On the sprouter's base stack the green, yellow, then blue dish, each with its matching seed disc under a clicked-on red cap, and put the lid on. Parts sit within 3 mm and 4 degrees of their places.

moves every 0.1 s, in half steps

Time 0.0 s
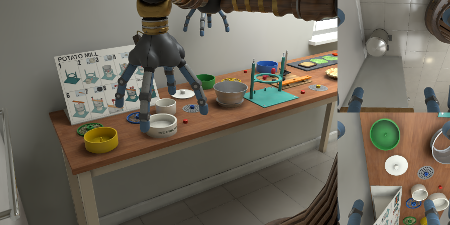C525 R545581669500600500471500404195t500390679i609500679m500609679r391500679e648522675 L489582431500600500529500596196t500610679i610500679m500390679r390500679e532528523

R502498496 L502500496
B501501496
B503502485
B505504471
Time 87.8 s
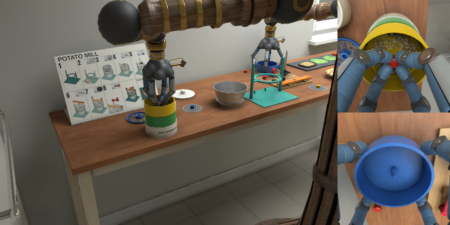C525 R649653734500600500462500408121t500429679i571501679m500570679r430500678e709558652 L484629550500600500591500459015t500516679i516500679m500482679r482500678e467534449

hold
R498484496 L500502498t500486492i480501488m500521488r520500488
R492468493 L502504500t500490494i485501491m500516491r515500492
R472458476 Lt500496498i495500497m500505497r505500497
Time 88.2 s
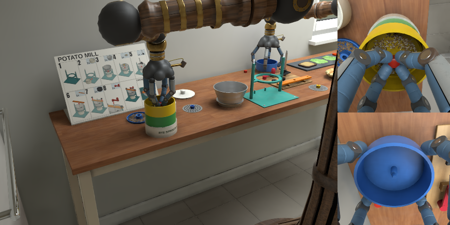C525 R647649733500600500462500408121t500429679i571501679m500570679r430500678e710557652 L484630550500600500591500459015t500517679i516500679m500482679r482500678e467535450

R445454456 Lt500501500i501500500m500499500r499500500
R428458443 Lt500501500i501500500m500499500r499500500
R420462436e483486513 L498496496t500502500i501500500m500499500r499500500
R418468432e479486515 L498486496t500502499i502500499m500498499r498500499
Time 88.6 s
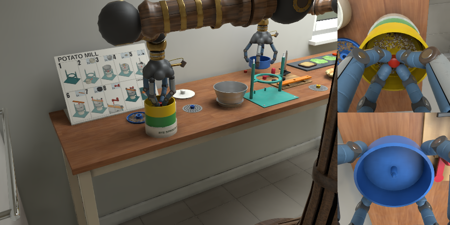C525 R631641720500600501462501408121t500430679i571501679m500570679r430500678e710554652 L484629550500600500591500459020t500519679i519500679m500480679r480500679e467535450

R421470430e475494512 L496470496t500506499i506500499m500495499r495500499e496480502
R421474426e473496512 L492448499t500508500i509500500m500493500r492500500e496466502
R423474427 L484432505t500503501i504500501m500497501r498500501e498462506
R425476427498498500500e477500508 L455436519t500505501i506500501m500494501r495500501e497468516
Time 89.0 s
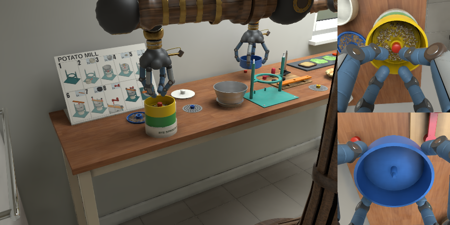C525 R613635705500600501462501408121t500430679i571501679m500570679r430500678e706552655 L480617551500600500591500459031t500526679i525500679m500475679r474500679e467528449

R423476425e459502515 L426452533t500504500e494478530
R423478425e453500517 L411466540m500496500e493488540
R423478425e451500517 L407476542e493494546
R427478421e451500515 L407484544e494500552
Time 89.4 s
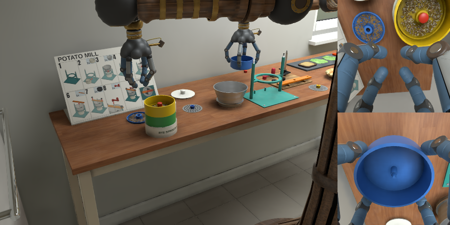C525 R596631688500600500462500407121t500430679i571501679m500570679r430500678e698552658 L460610561501600499591499459040t500530679i529500679m500471679r471500679e466524456

R429478419e447500514 L407486542e494502556
R429478421e441502514 L407488542e498506560
R429480421e437504514 L407492542e497510566
R431480419e431500513 L407500544e497512572
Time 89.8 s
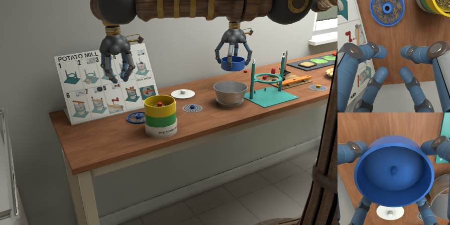C525 R580626670500600500462500407121t500430679i571501679m500570679r430500678e686552661 L439608570501600499591499459040t500530679i529500679m500471679r471500679e465525468

R431480419 L407506544e501518580
R431480419 L413516538e503520578
R434482417 L428526531e507522571
R434480417 L457530519
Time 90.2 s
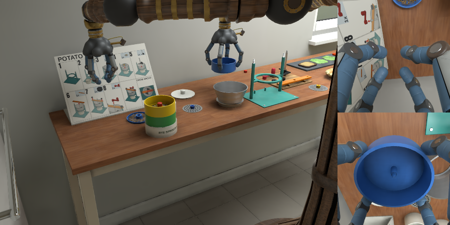C525 R564622652500600500462500407121t500430679i571501679m500570679r430500678e671551663 L421613579501600500591499459040t500530679i529500679m500470679r471500679e466528484

R434480417 L481528507
R436482415 L496518500
R436482415e410498494
R436482415e406496490
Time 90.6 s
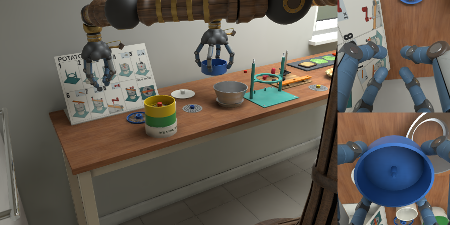C525 R549618633500600500462500407121t500430679i571501679m500570679r430500678e652551662 L419616579500600500591500459040t500530679i529500679m500471679r471500679e466531486

R436482417e409496486
R436482417e407498480
R436484417e407498476
R436484415e408496472
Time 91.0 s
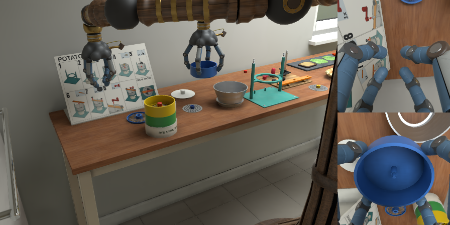C525 R534615614500600500462500407121t500430679i571501679m500570679r430500678e632550658 L419616579500600500591500459040t500530679i529500679m500471679r471500679e466531486

R438482416e408496466
R438484416e410496462
R440486416e413494458
R440484416e413496452
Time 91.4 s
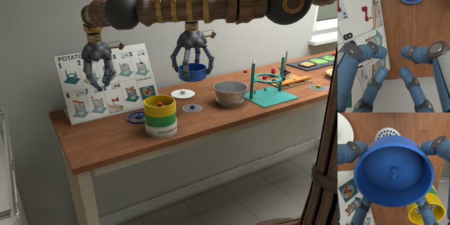C525 R519612595501600500462500407121t500430679i571501679m500570679r430500678e611548649 L419616579500600500591500459040t500530679i529500679m500471679r471500679e466531486

R437484418e413496446
R438488416e416492442
R438488416e418490438
R438486416500500502500e422490435
